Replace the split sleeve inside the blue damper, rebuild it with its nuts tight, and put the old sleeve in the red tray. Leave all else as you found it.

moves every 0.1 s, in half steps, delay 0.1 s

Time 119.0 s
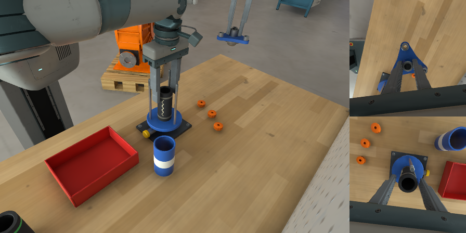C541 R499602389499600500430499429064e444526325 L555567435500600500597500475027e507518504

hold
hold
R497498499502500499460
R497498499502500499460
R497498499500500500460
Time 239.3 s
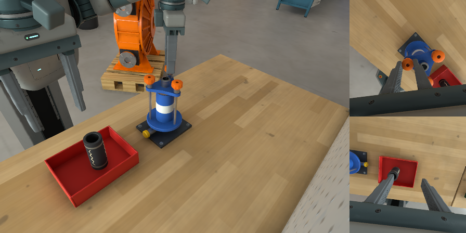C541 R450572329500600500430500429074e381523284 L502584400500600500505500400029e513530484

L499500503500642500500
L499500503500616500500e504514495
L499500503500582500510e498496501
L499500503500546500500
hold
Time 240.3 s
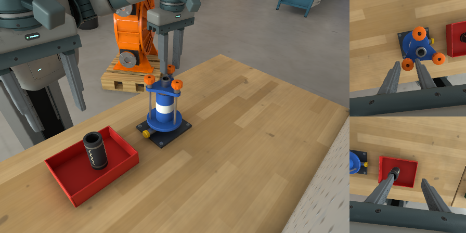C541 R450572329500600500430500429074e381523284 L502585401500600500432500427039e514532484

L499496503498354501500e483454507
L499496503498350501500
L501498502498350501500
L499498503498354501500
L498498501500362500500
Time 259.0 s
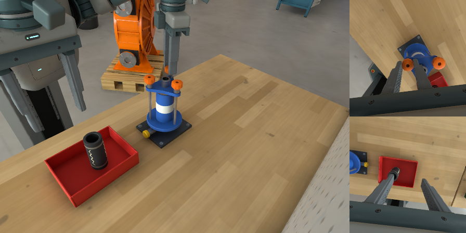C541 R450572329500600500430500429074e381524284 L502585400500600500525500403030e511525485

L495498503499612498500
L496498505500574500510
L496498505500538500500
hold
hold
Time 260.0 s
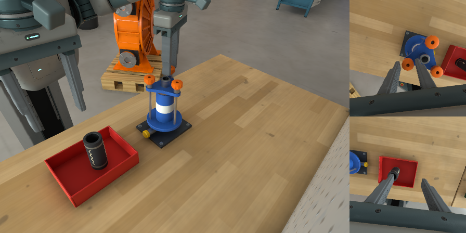C541 R450572329500600500430500429074e381524284 L502585401500600500474500404040e513529484

L499498503498348501500
L498498501500348500500
L498498501500348500500e481460501
L497498502500348500500
L499496503498348501500
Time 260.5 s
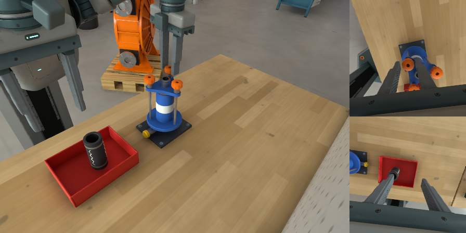C541 R450572329500600500430500429074e381524284 L502585401500600500574500433040e509520485

L498498504498348501500e478456500
L499498503498348501500
L499498503500350500500
L498498501500350500500e471454493
L498498501500350500500
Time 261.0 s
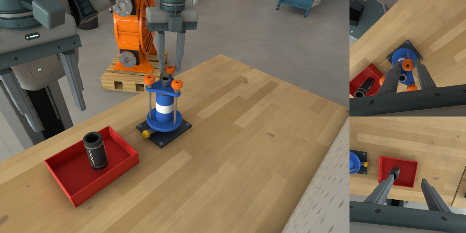C541 R450572329500600500430500429074e381523284 L502585401500600500593500537040e504510486

L497498502500348500500
L498498504500348500500e461448488
L498498504500348500500
L499498503500348500500
L499498503500348500500
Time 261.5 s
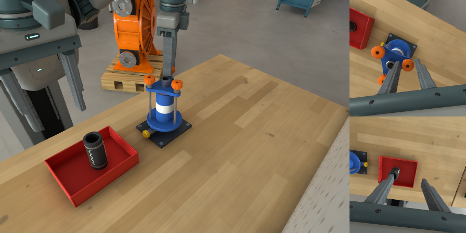C541 R450572329500600500430500429074e381524284 L502585401500600500508500600040e496499484

L499498503500348500500e448446472
L499498503500348500500
L498498501500358500500
L498498501500388500500
L499498503500426500460
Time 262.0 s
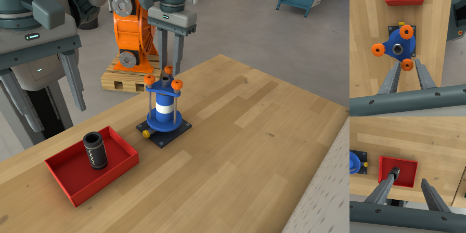C541 R450572329500600500430500429074e381524284 L502585401500600500414500552040e485488479

L499498503500462500500
L496498505
hold
L496498505500512500500
L496498505500556500500
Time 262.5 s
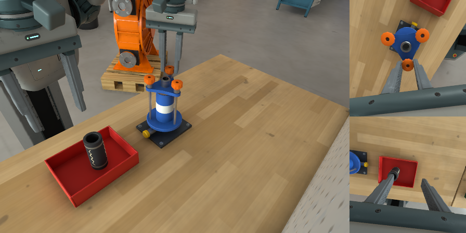C541 R450572329500600500430500429074e381524284 L502585400500600500402500520030e481484477

L496498505500602500500
L496498505500636500500
L496498505500648500500
L498498504500650500500e559558520
L498498504500652500500
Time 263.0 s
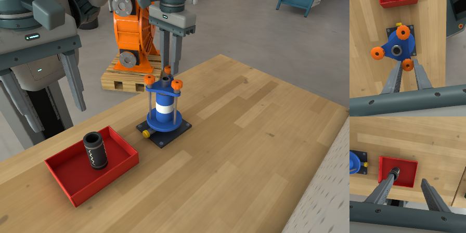C541 R450572329500600500430500429074e381524284 L502585400500600500435500576030e489491481

L498498504500652500500
L498498504500652500500
L498498504500650500500e543558510
L498498504500648500500
L498498504500648500500
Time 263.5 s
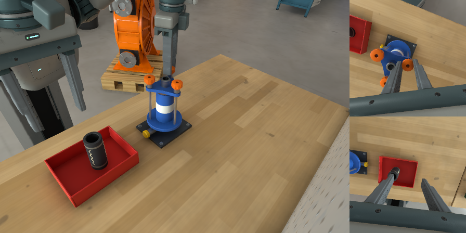C541 R450572329500600500430500429074e381524284 L502585401501600500539500592030e500503485

L499498503500650500500e534554501
L498498501500650500500
L497498502500650500500
L497498502500648500500e525548495
L497498502500648500500
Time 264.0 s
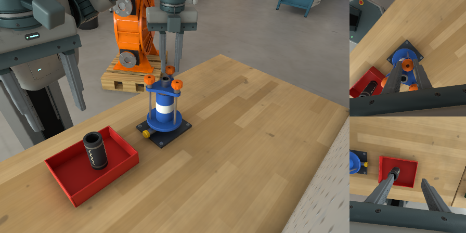C541 R450572329500600500430500429074e381523284 L502585401500600500600500507030e506514486

L497498502500648500500
L497498502500650500500e520546494
L497498502500650500500
L497498502500650500500
L495498503500650500500e516540492
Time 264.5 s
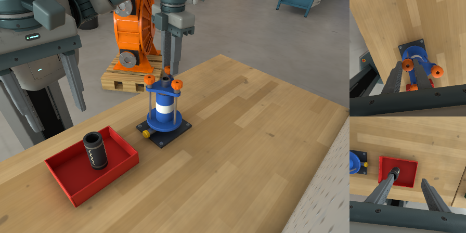C541 R450572329500600500430500429074e381524284 L502585401500600500552500415030e511523485

L495498503500650500500
L495498503500650500500
L495498503500648500500e512538489
L495498503500648500500
L496498505500638500500
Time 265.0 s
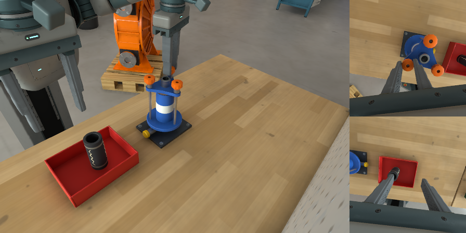C541 R450572329500600500430500429074e381523284 L502585400500600500448500414030e514531484

L496498505500598500500
hold
hold
hold
hold
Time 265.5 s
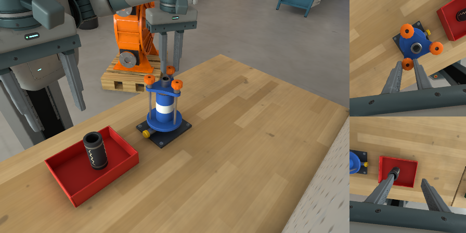C541 R450572329500600500430500429074e381524284 L502585401500600500408500461029e515536483

L498498501500504500510
hold
hold
hold
L498496504
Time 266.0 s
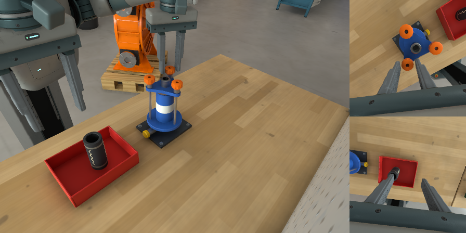C541 R450572329500600500430500429074e381524284 L502585400500600500407500463039e515536483

L498484504
L498468501499496498500
L502442492500480500500e483450492
L504428478500460500500e471422481
L513428451500440500500e464418457
L519450427500428500500e467442433
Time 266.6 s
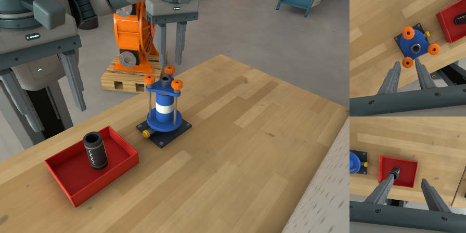C541 R450572329500600500430500429074e381524284 L502578399500600500411500454039e513529481

L523490412500422500500
L522526415500424500500
L516556438499436498500
L509568467499452498500
L503562491
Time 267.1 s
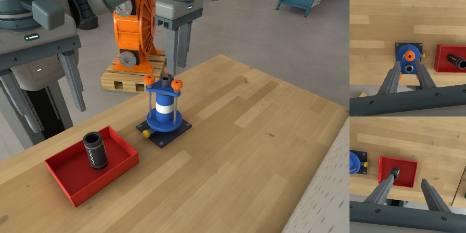C541 R450572329500600500430500429074e381524284 L507576383499600501447501415039e508522467

L500544500497488499500
L498522501
hold
hold
hold
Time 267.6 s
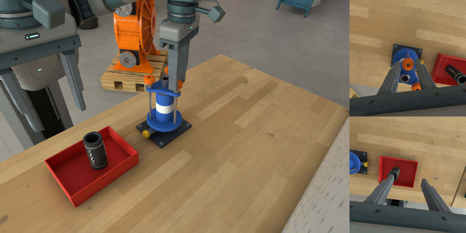C541 R450572329500600500430500429074e381524284 L507585381500600500457500410039e509527466

hold
hold
L499498503500500500461
hold
hold
hold
